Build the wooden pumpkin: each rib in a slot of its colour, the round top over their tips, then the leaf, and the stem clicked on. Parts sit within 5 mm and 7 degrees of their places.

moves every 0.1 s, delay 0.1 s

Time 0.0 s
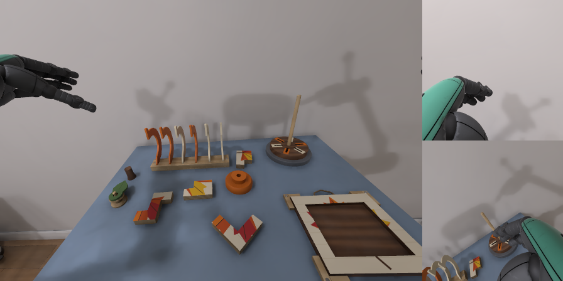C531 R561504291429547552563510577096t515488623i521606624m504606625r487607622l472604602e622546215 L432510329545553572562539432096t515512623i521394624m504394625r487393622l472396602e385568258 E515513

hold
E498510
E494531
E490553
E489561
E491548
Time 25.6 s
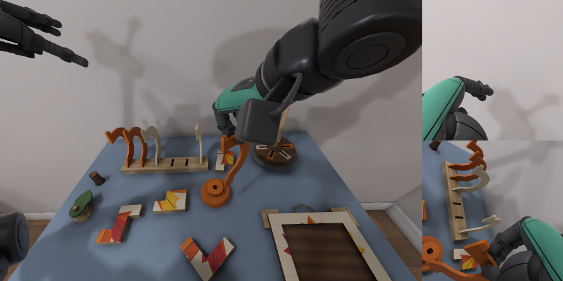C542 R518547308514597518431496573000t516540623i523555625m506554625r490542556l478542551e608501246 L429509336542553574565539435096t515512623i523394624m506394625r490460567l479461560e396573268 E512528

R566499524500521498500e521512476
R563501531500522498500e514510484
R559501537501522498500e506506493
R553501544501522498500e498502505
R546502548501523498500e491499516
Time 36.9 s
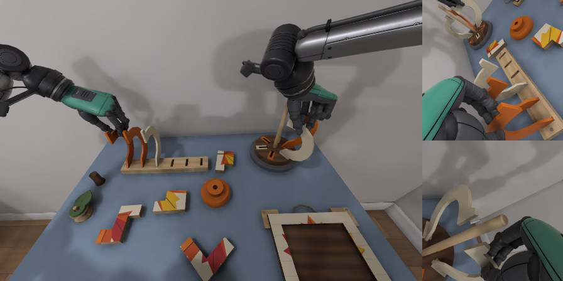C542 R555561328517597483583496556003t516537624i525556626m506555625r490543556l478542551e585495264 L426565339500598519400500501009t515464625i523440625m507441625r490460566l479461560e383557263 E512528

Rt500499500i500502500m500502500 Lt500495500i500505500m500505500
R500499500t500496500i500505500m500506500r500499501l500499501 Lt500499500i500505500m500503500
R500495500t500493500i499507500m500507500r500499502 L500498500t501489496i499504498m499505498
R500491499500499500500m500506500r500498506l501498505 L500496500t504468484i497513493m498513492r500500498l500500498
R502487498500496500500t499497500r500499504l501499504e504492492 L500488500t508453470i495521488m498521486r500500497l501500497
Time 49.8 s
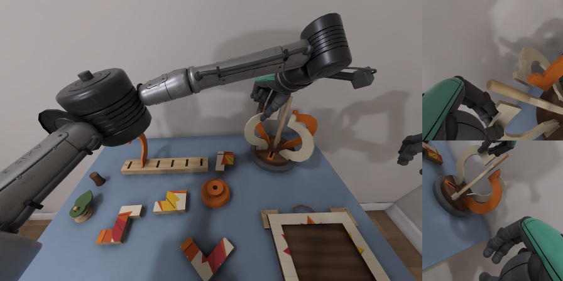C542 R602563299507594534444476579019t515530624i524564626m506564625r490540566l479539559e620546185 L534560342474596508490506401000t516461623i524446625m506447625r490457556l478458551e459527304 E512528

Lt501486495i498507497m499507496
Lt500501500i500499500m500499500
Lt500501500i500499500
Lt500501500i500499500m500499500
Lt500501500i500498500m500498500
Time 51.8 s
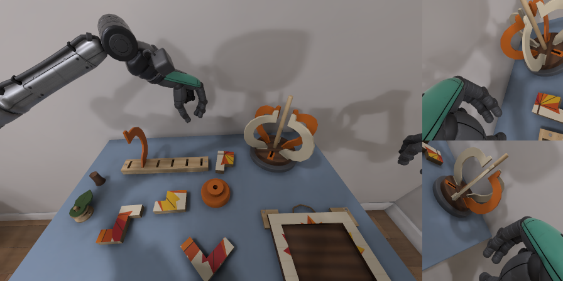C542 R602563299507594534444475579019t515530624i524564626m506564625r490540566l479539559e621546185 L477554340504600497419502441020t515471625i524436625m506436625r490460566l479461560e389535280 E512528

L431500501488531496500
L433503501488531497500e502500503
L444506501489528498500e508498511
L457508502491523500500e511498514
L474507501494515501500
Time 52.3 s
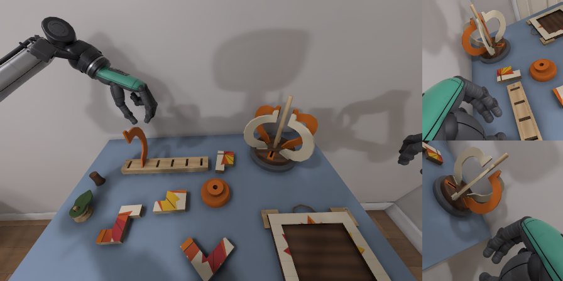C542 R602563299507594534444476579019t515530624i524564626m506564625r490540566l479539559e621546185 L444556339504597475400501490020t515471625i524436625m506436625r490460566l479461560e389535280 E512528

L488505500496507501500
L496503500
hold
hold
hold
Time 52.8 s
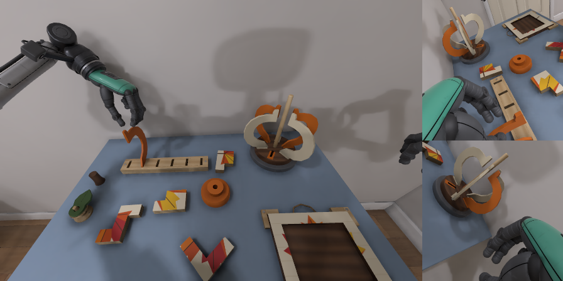C542 R602562299507594534444476579019t515530624i524564626m506564625r490540566l479539559e621546185 L438557339500596470400500500020t515471625i524436625m506436625r490460566l479461560e390535281 E512528

L500506499
L500512499
L500515499
L501514499501500500500t500496499i500502500m500502500
L500510499t500494499i500504500m500505500
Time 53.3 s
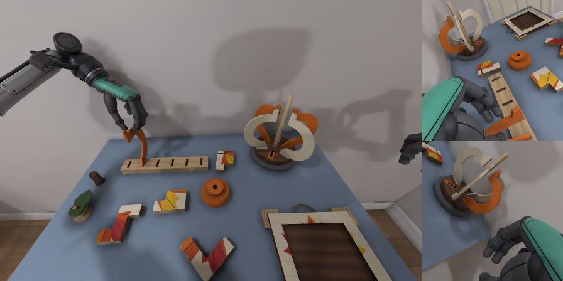C542 R602562299507594534444476579019t515530624i524564626m506564625r490540566l479539559e621546185 L439563339500596471400500500019t515470625i524436625m506436625r490460566l479461560e389537280 E512528

L500504500i500504500
Lt500496500i500504500m500505500
L500500500i500504500m500505500
Lt500497500i500504500m500505500
Lt500497500i500505500m500505500
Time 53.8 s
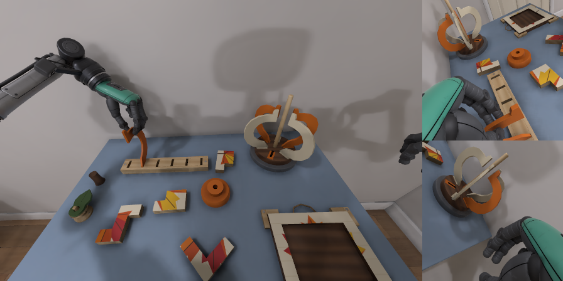C542 R602562299507594534444476579019t515530624i524564626m506564625r490540566l479539559e620546185 L439564339500596471400500500005t515464624i524443625m506444625r490460566l479461560e389537280 E512528

L500499500t500501500i500505500m500501500
L500496500i500505500m500499500
L500488499t501488496i499504498m499506497l500500499
L501481499500498500500t504467486i496512494m499516492r500500498l500500498
L507481498500490500500t508454471i494521488m498523486r500500497l500500497
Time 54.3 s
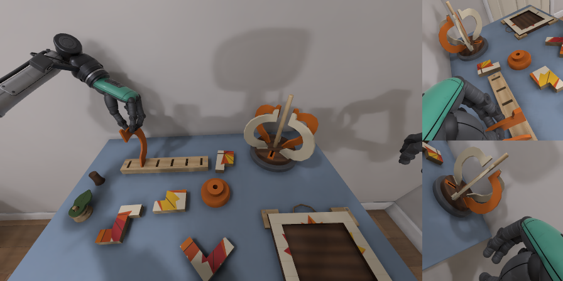C542 R602562299507594534444476579019t515530624i524564626m506564625r490540566l479539559e621546185 L439561339500596471400500500002t515463624i524447625m505446625r490460566l479461559e389537280 E512528

L516485497500480500500t509452467i494525486m500524484r500500497
L530488493501470500500t508453467i494526485r500500497l501500497
L545490490502463500500t506454468r500500497
L555491488502459500500r500500497l501499498
L561492487502458499500i493526485r500500497l500500498e495492492
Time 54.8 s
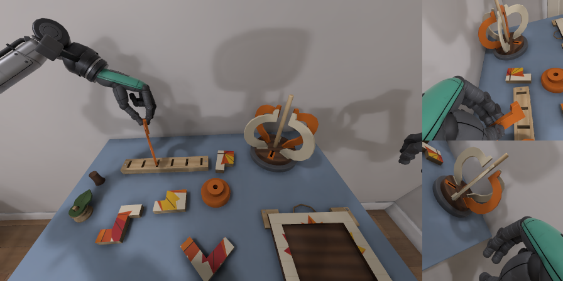C542 R602562299507594534444476579019t515530624i524564626m506564625r490540566l479539559e621546185 L455554336512596476412499452000t517460623i524446625m506447625r491460561l479461555e384535273 E512528

L563493487502460499500e503493505
L562494487502461500500r500499498l500500498
L562495488502461500500
L564495490502460500500
L566495492502459500500r499499499l500499499
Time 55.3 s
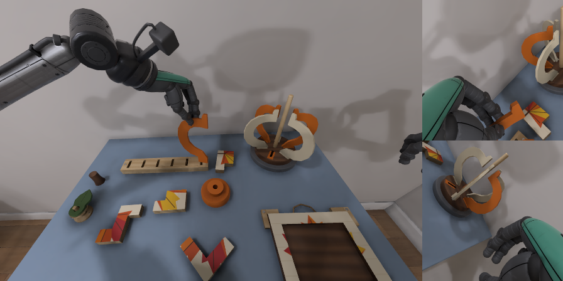C542 R602562299507594534444476579019t515530624i524564626m506564625r490540566l479539559e621546185 L488551330524597493467501406000t517460623i524446625m506447625r491459558l479460552e389532280 E512528

L567496493502458500500e587480554
L567497494501457501500e600472542
L566498496501457502500t505455469r500499499l500499499e606458523
L562501498501458503500e603453503
L556502500501459502500e596458486
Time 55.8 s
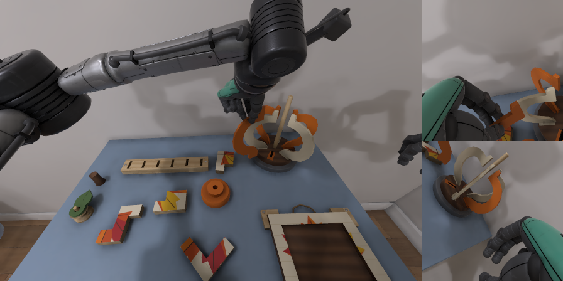C542 R602563299507594533444476580019t515530624i524564626m506564625r490540566l479539559e620546185 L524550328520597513543503410000t517460623i524446625m506447625r490458556l478459551e435520304 E512528

L544504500501465501500e579472479
L529505501501473501500e558490480
L515505501501482500500
L506503501500491499500
L501502500500497500500
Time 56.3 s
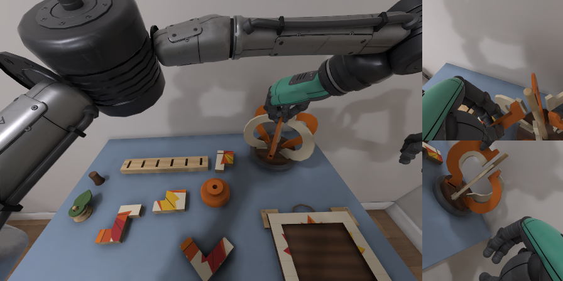C542 R602562299507594534444476579019t515530624i524564626m506564625r490540566l479539559e620546185 L541553328508597521582506443000t517460623i524446625m506447625r490458556l478459551e474508295 E512528

hold
hold
L501500500501501500500
L501501500502502501500t504455469r500499499
L501503500503502502500
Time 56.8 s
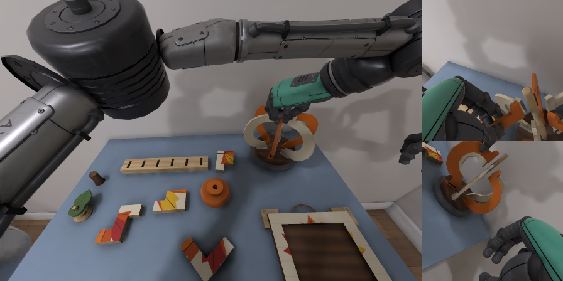C542 R602562299507594534444476579019t515530624i524564626m506564625r490540566l479539559e620546185 L541553328507597523582507443000t516460623i524446625m506447625r490458556l478459551e474509294 E512528

L501504500502502503500
L501506499
L500506499
hold
hold
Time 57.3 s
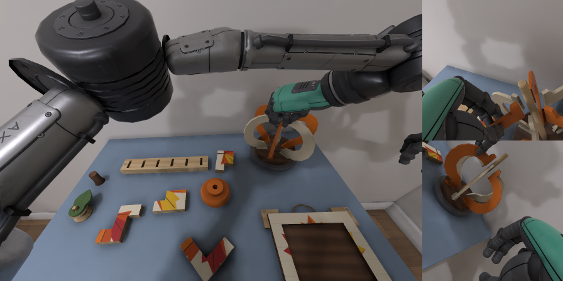C542 R602562299507594534444476579019t515530624i524564626m506564625r490540566l479539559e620546185 L541556328505597524580510442000t516460623i524446625m506447625r490457555l478459551e475509294 E512528

hold
L500500500
Lt503455470
L500503500
L500506500
L500509500
L500509500t501464480i495520490m498518489
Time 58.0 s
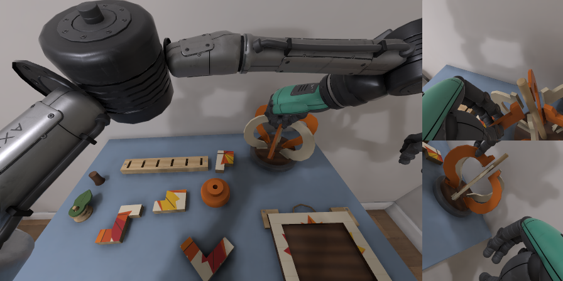C542 R602562299507594534444476579019t515530624i524564626m506564625r490540566l479539559e620546185 L542558328505597524580510442000t516460623i524446625m506447625r490457555l478459551e475511295 E512528

Lt500487495i498507497m499507497
Lt500501500i500499500m500499500
Lt500501500i500499500
Lt500501500i500499500m500498500
Lt500501500i500498500
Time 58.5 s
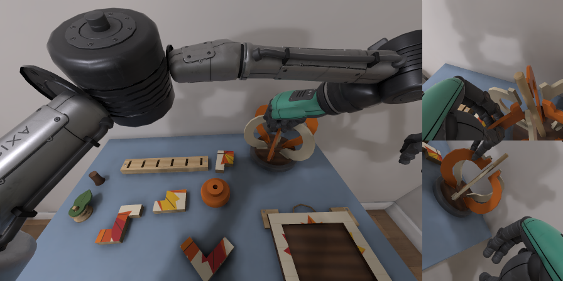C542 R602562299507594534444476579019t515530624i524564626m506564625r490540566l479539559e620546185 L542559328505597524580510442004t516463624i524444626m506445626r490457555l478459551e475512295 E512528

Lt500504499i500495499m500494499r500501501l500501501
Lt499508500i500492500m500492500r500501502l501503503
Lt499506500i500494500m500493500r500501505l501502505
Lr500501504
Lt500500501r500501507
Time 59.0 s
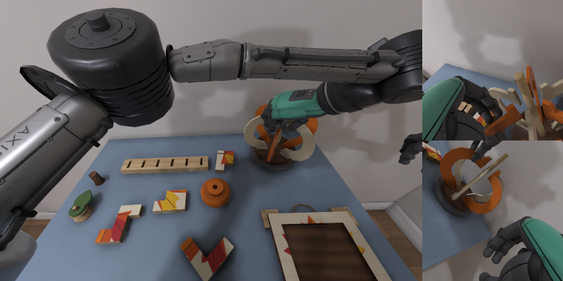C542 R602562299507594534444476579019t515530624i524564626m506564625r490540566l479539559e620546185 L542559328505597524581510442019t515470624i524436625m506437625r490459559l479461555e475512295 E512528

Lr500501505l500500502
Lr500500504
Ll500500502
hold
L499496500l500500502
L499492500t500503500i500498500m500498500
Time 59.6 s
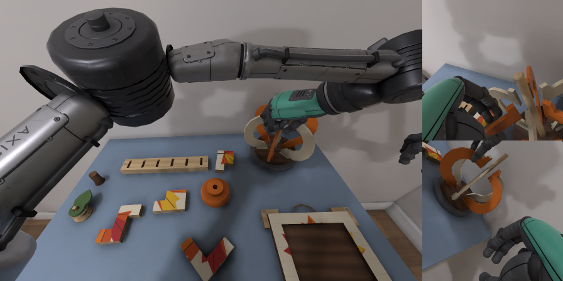C542 R602562299507594534444476579019t515530624i524564626m506564625r490540566l479539559e620546185 L542559328505597524581510442019t515470625i524436625m506436625r490459566l478461558e475512295 E512528

L497485500t500508500i500493500m500492500
L491482500500502500500t500513500i500487500m500487500
Re500499500 L477487501499511500500t500514500i500487500m500486500e466479506
Rt500497500i500503500m500503500 L460495502498520501500e443471507
R495497502500502499500t500491500i500508500m500509500 L444502502497529501500m500496500e417477507
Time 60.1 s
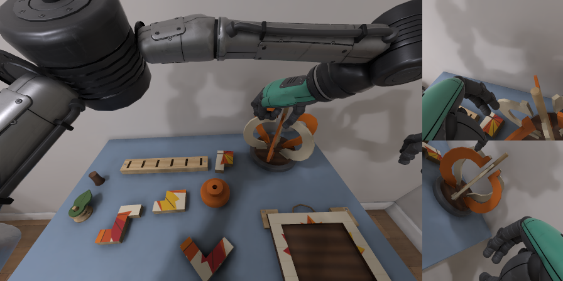C542 R602563299507594534444475579019t515530624i524564626m506564625r490540566l479539559e620546185 L535553329508597523574510433048t515484625i524422625m506422625r490459566l478461559e468506296 E512528

R489495505499503499500t500486500i500513500m500513500 L435508500496536502500e400493503
R477490510498505499500t500484500i500516500m500516500 L433511498496539503500e394507493
R465486515497508499500 L434515497497539503500e397520480
R453483518496510498500 L435516495497538503500e401528465
R444483518496511498500 L436517493498537503500e408536451
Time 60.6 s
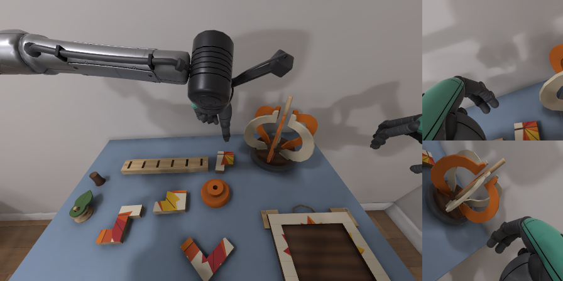C542 R590558304511595529452479585056t515512624i524583626m506583625r490540566l479539559e623540191 L501559329515598510515508401052t515487625i524420625m506420625r490459566l478461559e417505294 E512528

R439484515497511499500 L438516492499537503500
R438487511497511499500 L439515492499536504500
R440495506496511499500 L441516491499535504500
R441499504497510500500e478453555 L444515490500534503500
R442504502497510500500e470456555 L445516489501533503500
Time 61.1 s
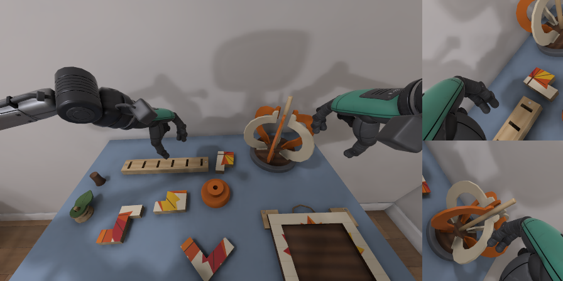C542 R555553310518597518471488595058t515511624i524583626m506584625r490540566l479539559e620509225 L465569323510599499445505417052t515487625i524420625m506420625r490459566l478461559e376529257 E512528

R443509499497510500500e463461554 L446516487502533503500
R442513497497509500500e455467554 L445515485502533503500
R440519496497510500500e447475555 L441517482502534503500e497519466
R439526495496510501500e439484554 L438518479502536503500e499517472
R440532495496510501500e436493550 L439518475502535502500e500514476
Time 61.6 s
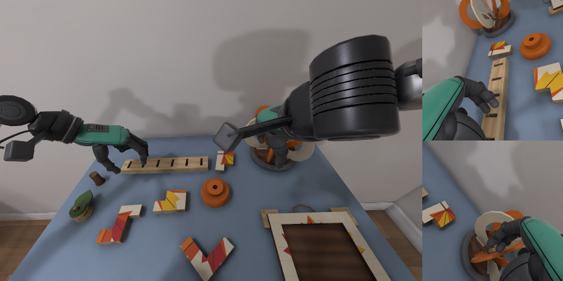C542 R523562308521597508489495599058t515511624i524583626m506584625r490540566l479539559e594493255 L434578314504600499406504465052t515487625i524420625m506420625r490459566l478461559e372540235 E512528

R443536495497509500500e436502544 L441516472502532502500e502510479
R451537495498508500500e441511536 L448515473502523502500e503509479
R461534496498507501500e452515526 L458513476500513502500e504509480
R476524498499504501500 L473508483499506502500e502504486
R488515499500502501500 L486505490e501501493
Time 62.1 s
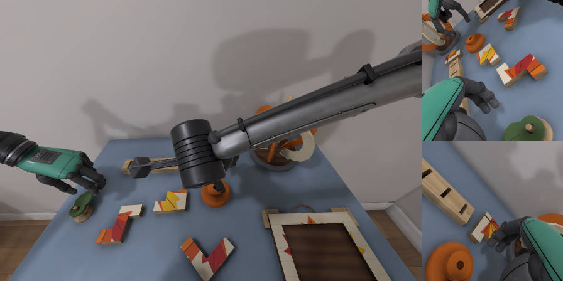C542 R499580306521598500503500600058t515511624i524583626m506584625r490540566l479539559e567498272 L410585302503600501400503499052t515487625i524420625m506420625r490459566l478461559e373546223 E512528

R497507500 L494502496
R500502500
hold
hold
R498505499
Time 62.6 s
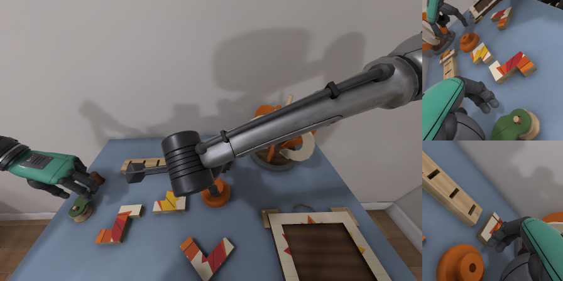C542 R498581306520598500504499600058t515511624i524583626m506584625r490540566l479539559e565498273 L408586301502600500400502500052t515487625i524420625m506420625r490459566l478461559e373546223 E512528

R497511498499499499500
R497516498
R497517499t500505500i500498500m500497500
R498513499t500507500i500495500m500495500
R500508499m500495500
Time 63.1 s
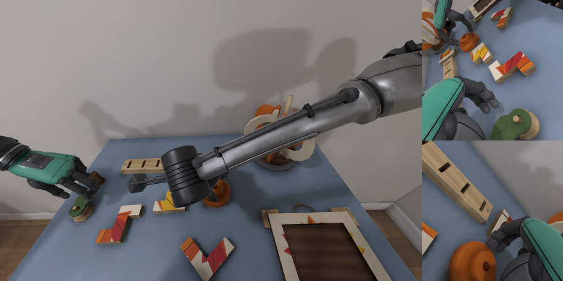C542 R497588305521598499503501600054t515513624i524582626m506582625r490540566l479539559e562502275 L408586301502600500400502500052t515487625i524420625m506420625r490459566l478461559e373546223 E512528

Rt500504500i500495500m500495500
Rt500503500i500495500m500495500
R500500500t500503500i500495500m500495500
Rt500503500i500494500m500495500
Rt500499500i500494500m500495500
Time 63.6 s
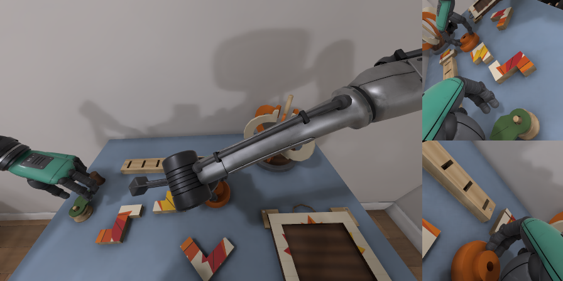C542 R497590305521598499503500600041t515519624i524575626m506574626r490540566l479539559e562503276 L408586301502600500400502500052t515487625i524420625m506420625r490459566l478461559e373546223 E512528

Ri500494500m501500500
Ri500494500
Ri500493500
Rt502517498i499492498m499491498r500500499
R500500500t503533491i498486495m499484494r500500497l501501498
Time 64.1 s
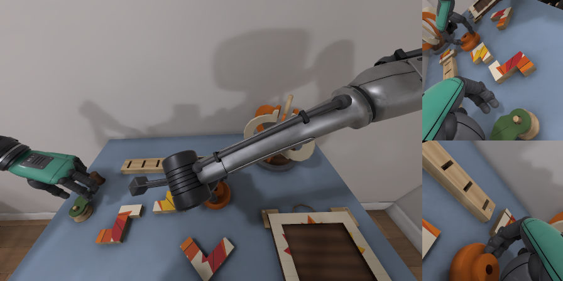C542 R497589305521598499503500600038t514516624i524568626m507571625r490540566l479539559e562503276 L408586301502600500400502500052t515487625i524420625m506420625r490459566l478461559e373546223 E512528

R500494500t505544484i497481493m499480492e499496498
R501486501t504539486m499483493r500500497l501500497e504492496
R507475505t503530491i498485495m500487495r500500497l500500498e512487492
R513465510r500500497l500500498e520483488
R522455516r500500497l500500498e529483484
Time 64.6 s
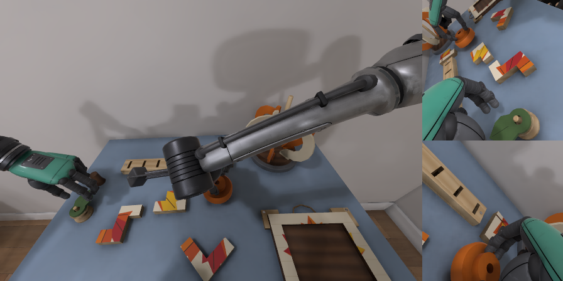C542 R499580308521598499503500600035t515519624i523569625m506570625r490540561l479540555e567498273 L408586301502600500400502500052t515487625i524420625m506420625r490459566l478461559e373546223 E512528

R529449520t502529492r500500497l500501498e535484480
R534446522t503533490i498483495m499485495l500501498e536485477
R537446522499501500500t503537487i498481494m499483493r500501498l500501498e533487476
R538447522t504541484i498479493m499481492l500501498
R540450522500500500500r500501498
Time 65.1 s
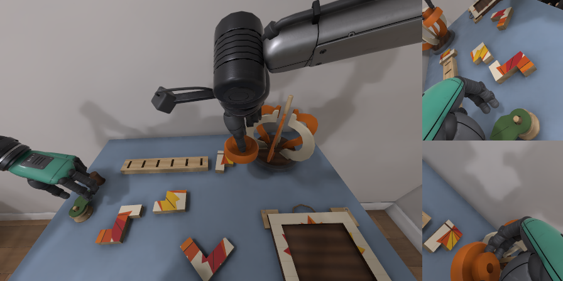C542 R518552319521598499503501600035t515520624i524569625m506570625r490541558l478541552e585491261 L408586301502600500400502500052t515487625i524420625m506420625r490459566l478461559e373546223 E512528

R542452525t504540485r499501499l500501499
R544456528r499501499
R544462532e513500489
R542471533e508501494
R534486530r500502499e505505500
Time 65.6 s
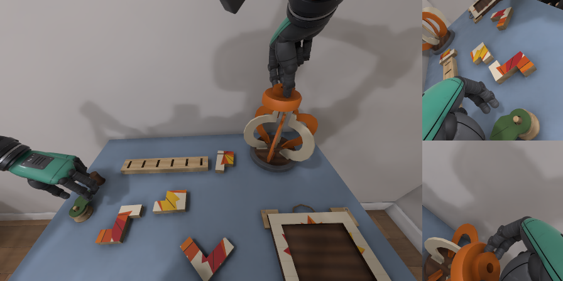C542 R539531333521598499503500600034t515520624i524569625m506570625r490542556l478542551e593491254 L408586301502600500400502500052t515487625i524420625m506420625r490459566l478461559e373546223 E512528

R525499524e503507503
R514505514
R505505506
R501503501t502533489i497483495m500484494
Rt502528492i497485496m500486496
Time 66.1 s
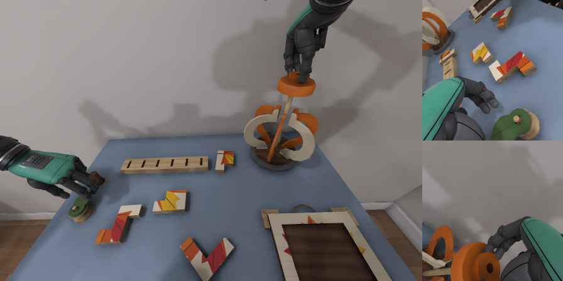C542 R548530342521598499503500600034t515520624i524569625m506570625r490543556l478542551e595493255 L408586301502600500400502500052t515487625i524420625m506420625r490459566l478461559e373546223 E512528

hold
Rm500486495
R499500500
R498502499501500500500
R497504499
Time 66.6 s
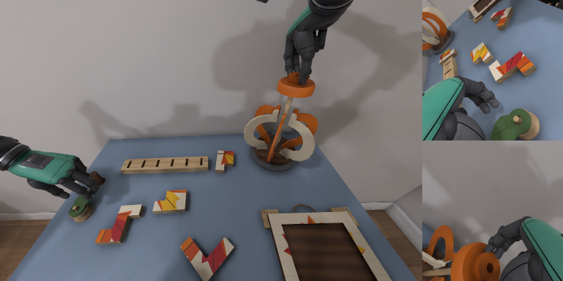C542 R548531342521598499503500600035t514520624i524569626m506571625r490543556l478542551e595493255 L408586301502600500400502500052t515487625i524420625m506420625r490459566l478461559e373546223 E512528

R497506499501500499500
R498507499501500499500
R499508499
R500507500
R500507500
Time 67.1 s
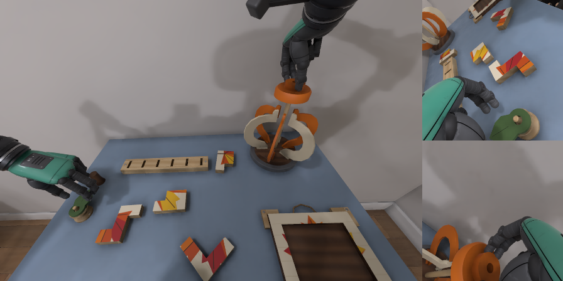C542 R547535341522598501503498600035t514520624i524569626m506571625r490543556l478542551e595494255 L408586301502600500400502500052t515487625i524420625m506420625r490459566l478461559e373546223 E512528

R500507500
R500506499
R500503499
hold
hold
